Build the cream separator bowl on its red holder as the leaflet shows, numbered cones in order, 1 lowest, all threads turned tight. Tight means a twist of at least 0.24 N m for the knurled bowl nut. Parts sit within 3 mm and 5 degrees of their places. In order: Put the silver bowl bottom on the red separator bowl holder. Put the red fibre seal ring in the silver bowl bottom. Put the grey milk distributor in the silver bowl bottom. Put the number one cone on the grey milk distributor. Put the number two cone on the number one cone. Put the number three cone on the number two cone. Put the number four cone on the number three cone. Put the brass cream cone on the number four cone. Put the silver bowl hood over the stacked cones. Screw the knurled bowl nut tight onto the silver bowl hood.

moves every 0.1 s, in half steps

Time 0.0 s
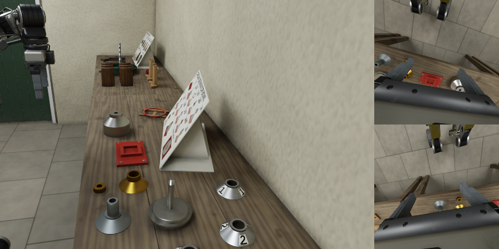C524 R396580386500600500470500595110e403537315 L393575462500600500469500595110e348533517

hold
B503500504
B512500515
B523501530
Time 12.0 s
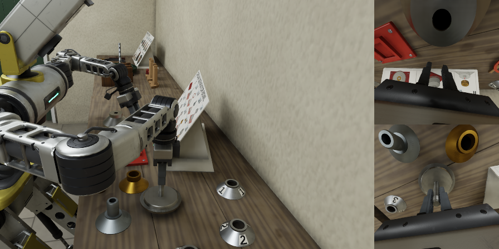C524 R490621417500600500493500600016e463566350 L458625528541590488528500596026e372575569

hold
hold
R500500500500500500500
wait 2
R499478502
R495456508e500472504
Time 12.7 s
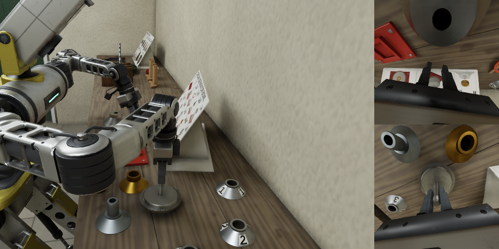C524 R490618417500600500493500600016e463566350 L458625528541591488528500596026e372575569

R486438534
R473434556
R463446576
R455460588
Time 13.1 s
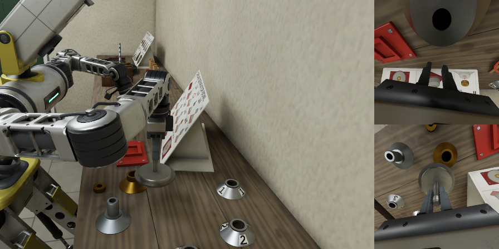C524 R483607430500600499493501600016e466558359 L458625528541590488528500596026e372575569

R453470596
R453474596
R453476596e509474586
R453474596e502472589
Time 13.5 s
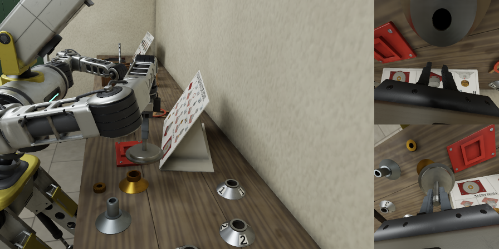C524 R473601451500600499493501600016e469553377 L458625528541591488528500596026e372575569

R453472596
R453472596
R453474596
R454476594
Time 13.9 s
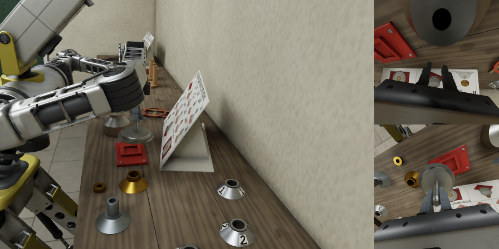C524 R462596473500600499493501600016e467549399 L458625528541591488528500596026e372575569

R459482586
R465488573
R478494545
R491500518
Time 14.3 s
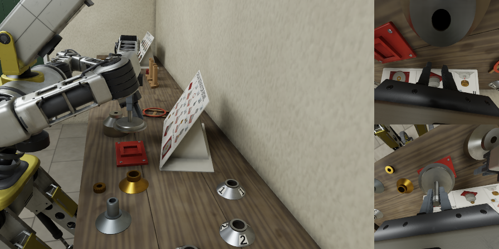C524 R456595486500600500493500600016e462547414 L458625529541590488528500596026e372575569

R501502503
hold
hold
hold
R500508500500506500500 L507498514500494500500
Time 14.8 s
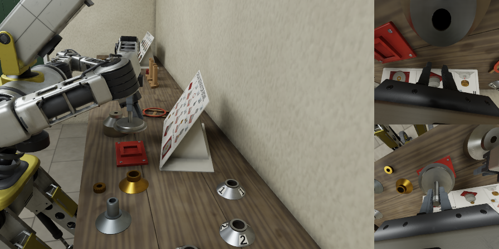C524 R456595486500600500493500600016e462548415 L458625528541590488528500596026e372575569

R500520500500516500500 L516494534499488497500
R500532500500524500500 L527494558499480497500
R500540500500530500500 L536496578499472497500
R500546500500532500500 L541498588500466496500
